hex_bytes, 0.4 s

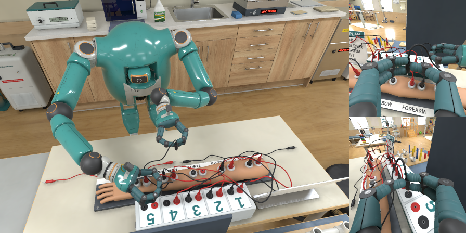R -52 616 337, 93 27 -25, -26 -1 -97, 4, tips 0 -12 130, 12 7 131, -12 10 132. L -2 570 482, 30 24 -92, -95 0 -31, 4, tips 0 12 130, 12 -7 131, -12 -10 131. Base. Camera 780, -1 67 74, 100 1 0

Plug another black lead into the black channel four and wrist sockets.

74A7FC8DB7F784B810FFF8007D382E80082A81680082D820800800800800800800FFF800800800800800800800800800800800800
